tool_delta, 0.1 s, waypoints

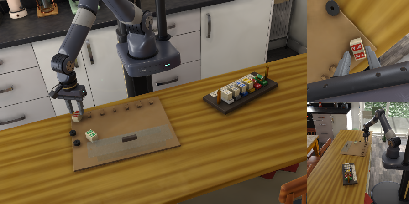R -393 772 1052, -1 100 0, -97 -1 24, 36. Base. Camera 823, -5 58 81, 100 9 0

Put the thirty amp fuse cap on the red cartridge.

R500500515500500500500 B501500500
